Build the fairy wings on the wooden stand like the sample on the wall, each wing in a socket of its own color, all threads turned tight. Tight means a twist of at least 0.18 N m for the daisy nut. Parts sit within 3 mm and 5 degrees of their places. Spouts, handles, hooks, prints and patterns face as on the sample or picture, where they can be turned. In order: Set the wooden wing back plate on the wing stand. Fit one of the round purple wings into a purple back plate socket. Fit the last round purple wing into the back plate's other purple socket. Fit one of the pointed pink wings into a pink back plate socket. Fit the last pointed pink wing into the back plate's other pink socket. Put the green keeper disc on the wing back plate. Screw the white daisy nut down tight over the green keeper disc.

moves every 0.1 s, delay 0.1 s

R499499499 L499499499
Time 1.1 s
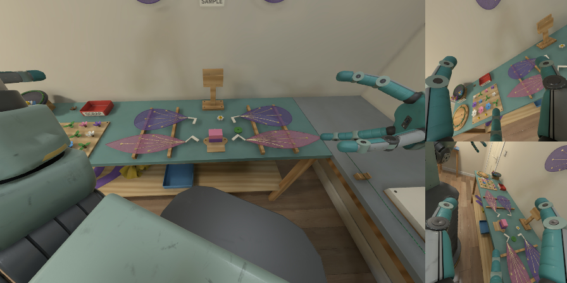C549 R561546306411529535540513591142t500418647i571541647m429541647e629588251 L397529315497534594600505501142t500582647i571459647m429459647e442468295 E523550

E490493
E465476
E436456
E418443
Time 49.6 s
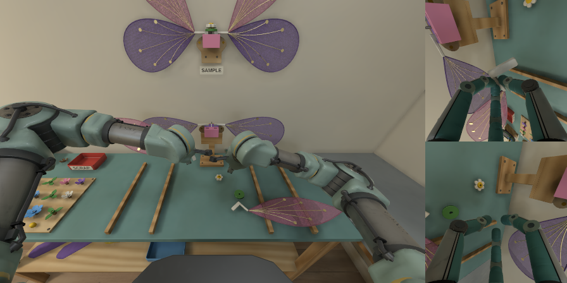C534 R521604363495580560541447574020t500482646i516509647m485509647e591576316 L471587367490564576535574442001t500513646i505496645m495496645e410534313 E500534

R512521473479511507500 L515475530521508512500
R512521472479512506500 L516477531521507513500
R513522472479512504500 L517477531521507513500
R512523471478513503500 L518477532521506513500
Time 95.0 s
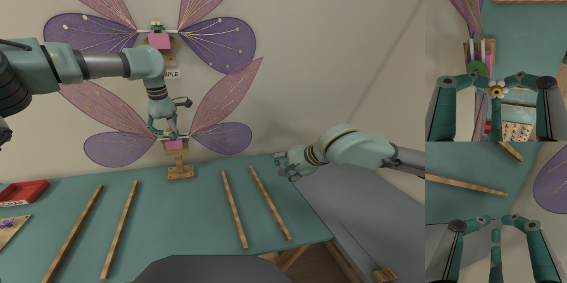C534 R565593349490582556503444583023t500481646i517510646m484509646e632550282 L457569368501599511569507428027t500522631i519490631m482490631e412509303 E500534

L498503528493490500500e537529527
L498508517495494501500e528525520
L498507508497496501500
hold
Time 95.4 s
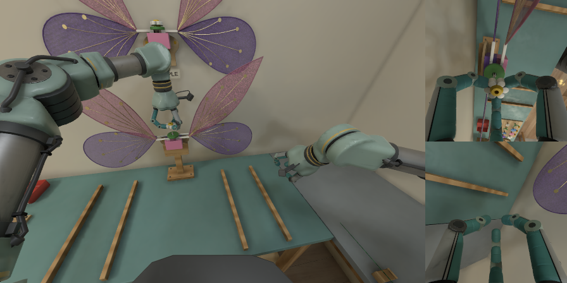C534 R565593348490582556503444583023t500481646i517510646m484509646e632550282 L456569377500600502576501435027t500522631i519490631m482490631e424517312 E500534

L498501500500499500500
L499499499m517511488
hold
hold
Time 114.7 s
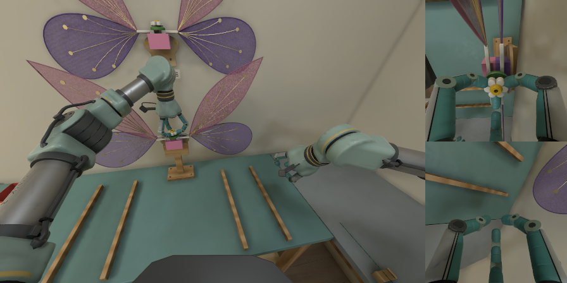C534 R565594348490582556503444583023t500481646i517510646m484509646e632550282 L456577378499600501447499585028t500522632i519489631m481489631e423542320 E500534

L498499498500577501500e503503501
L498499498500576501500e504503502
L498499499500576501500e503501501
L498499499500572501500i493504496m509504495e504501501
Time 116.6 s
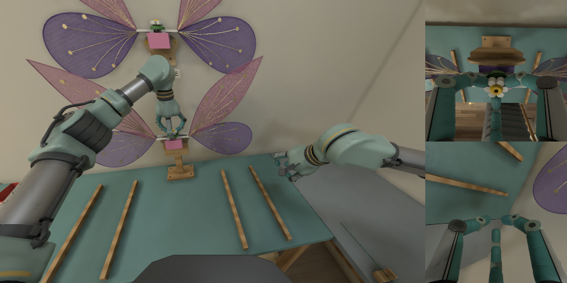C534 R565593348490582556503444583023t500481646i517510646m484509646e632550282 L456577378500600501574500567030t500524632i520489631m480489631e423542320 E500534

L499499498501460499500t500505501i503497500m496498500
L499498498501446499500t500508502i506496501m494497501
L499498498501436499500t500506501m493497501
L499498498500431499500t500503500m496498501
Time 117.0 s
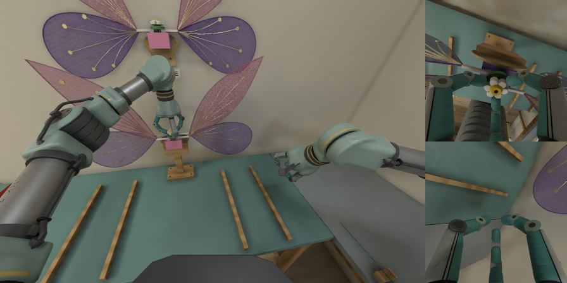C534 R565593348490582556503444583023t500481646i517510646m484509646e632550282 L456577378499600501546499589040t500529633i524486632m476486632e422539319 E500534

L499498499500429499500t500500499m499499500
L499498499500428499500
L499499499501428499500
L499498498501428499500
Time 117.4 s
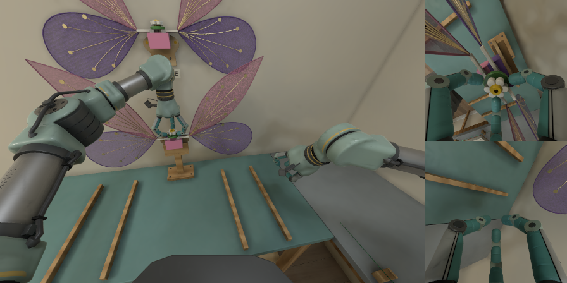C534 R565593348490582556503444583023t500481646i517510646m484509646e632550282 L456577378499600501472499596047t500532632i527484632m472484632e422534318 E500534

L499499498501428499500
L499498498500428499500e508482497
L499499499500429499500
L499498499500429499500
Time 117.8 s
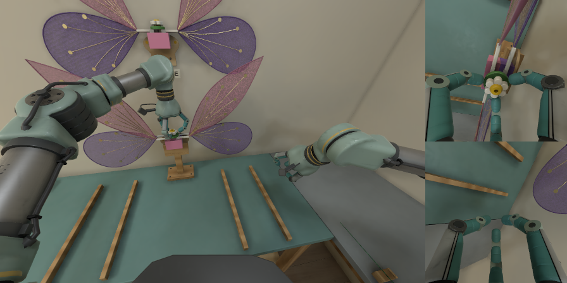C534 R565593348490582556503444583023t500481646i517510646m484509646e632550282 L456577378499600501412499548047t500532632i527484632m473484632e422528316 E500534

L499499499501429499500
L499498499501428499500
L499499499501428499500e505498500
L499498499500428499500e505502501
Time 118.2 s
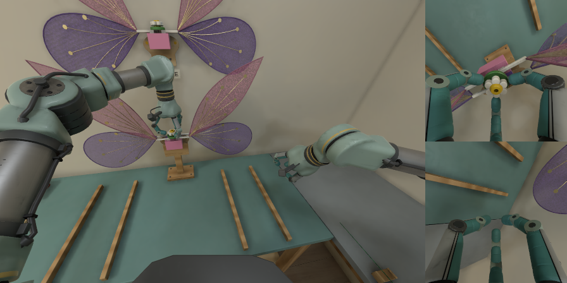C534 R565594348490582556503444583023t500481646i517510646m484509646e632550282 L456577378499600501407500463047t500532632i527484632m473484632e424522315 E500534

L498499499500428499500e503506502
L498499499500428499500
L499499499500428499500e504503501
L499499498501428499500e502502501
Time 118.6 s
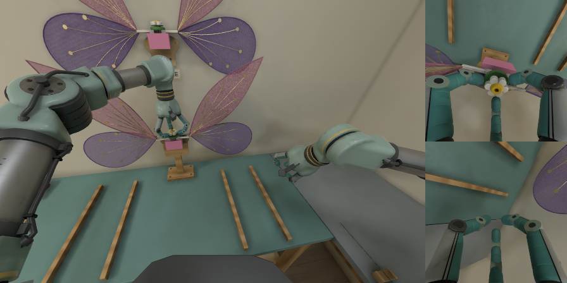C534 R565593348490582556503444583023t500481646i517510646m484509646e632550282 L456577378499600501451500413047t500532632i527484632m473484632e424523315 E500534

L499499498501428499500e502504502
L498499498501428499500e501504502
L498498499500428499500e503505502
L498499498500428499500
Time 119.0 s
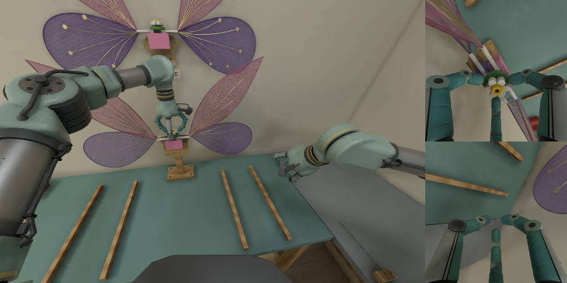C534 R565593348490582556503444583023t500481646i517510646m484509646e632550282 L456577378500600501527501404047t500532632i527484632m473484632e424522315 E500534

L498499498500428499500e503502502
L499499498501432499500
L499499498501450499500
hold
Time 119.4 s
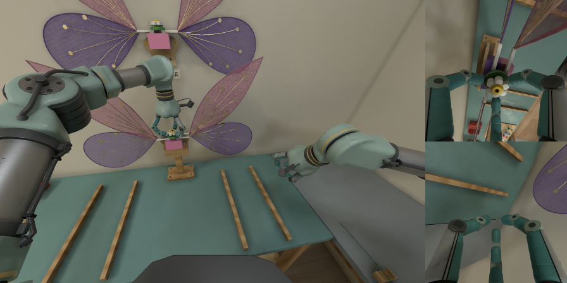C534 R565594348490582556503444583023t500481646i517510646m484509646e632550282 L456577378500600501591501458047t500532632i527484632m473484632e424522314 E500534

hold
L499498498500496500500
hold
hold
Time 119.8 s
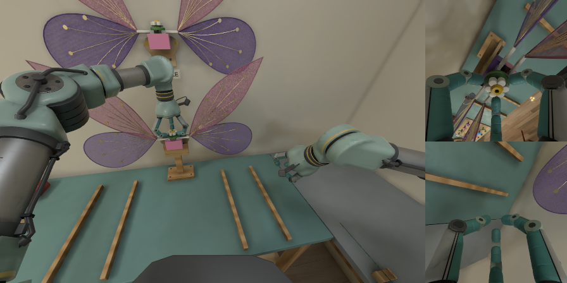C534 R565594348490582556503444583023t500481646i517510646m484509646e632550282 L456577378500600501597500474047t500532632i527484632m473484632e424521314 E500534

hold
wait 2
L499499499500503500500t500492500i493504500m507504500
L499499499500506500500t500499500i498501499m502501499
L499499499500508500500t500495498i491505496m508505496
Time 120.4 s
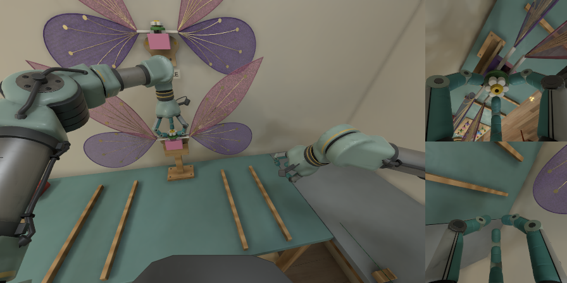C534 R565594348490582556503444583023t500481646i517510646m484509646e632550282 L456577378500600501596501474045t500530632i526485633m474485632e424521314 E500534

L499499498500511500500t500495500i496502500m504502500
L498499498500520500500m503502501
L499499498500532500500i498501502m497498502
L499500499500548500500t500499498i497502498m504502498
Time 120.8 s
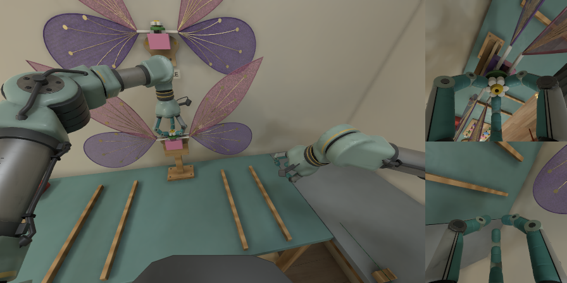C534 R565594348490582556503444583023t500481646i517510646m484509646e632550282 L456577378500600501593501462032t500524632i520488632m479488632e424522314 E500534

L499500499500561501500t500494495i490507493m512506493
L498500499500570501500t500493495i489507492m512507493
L499499498500574501500
L499498498500575501500t500492496i488506493m511506494
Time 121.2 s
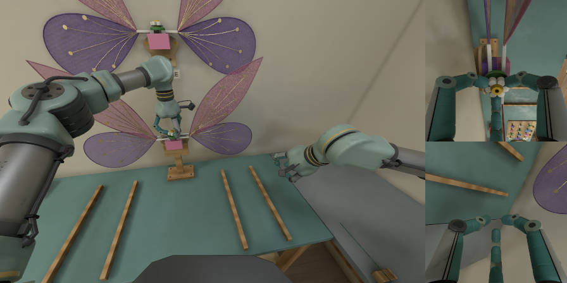C534 R565594348490582556503444583023t500481646i517510646m484509646e632550282 L456577378500600501556501417029t500524631i519489631m480489631e422527316 E500534

L499498498500575501500t500491495i487507492m512507493
L499498498500575501500t500490495i486508491
L499498498500576501500m513508492
L499498498500576501500t500491495i487507491m512507493
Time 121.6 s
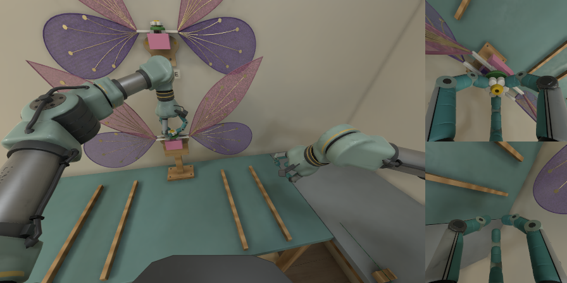C534 R565594348490582556503444583023t500481646i517510646m484509646e632550282 L456577378500600501468501405029t500523631i519489631m480489631e422534318 E500534

L499499498500576501500i488507492m511507494
L500499498500576501500t500492495i489506492m510506494
L499499498500576501500t500493496i490506493m509506495
L499499498500575501500m509505495
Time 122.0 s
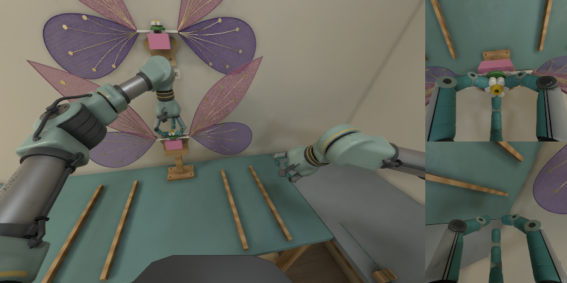C534 R565594348490582556503444583023t500481646i517510646m484509646e632550282 L456577378500600501408500460029t500523631i518489631m480489631e422539319 E500534

L499498498500575501500m509504495e507510504
L499498498500575501500t500494497i491506494m508504496
L499499498500576501500e505503502
L499499498500576501500e504501501
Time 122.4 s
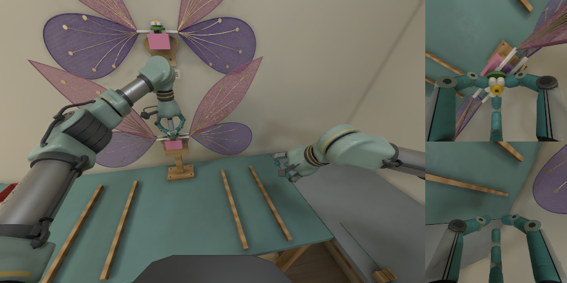C534 R565594348490582556503444583023t500481646i517510646m484509646e632550282 L456578378500600501408499539029t500523631i518489631m480490631e423543320 E500534

L499499498500576501500m508503496e504500501
L499499498500576501500e504502501
L499499498500576501500i492506494e503500501
L499499498500576501500m507503497e503501501
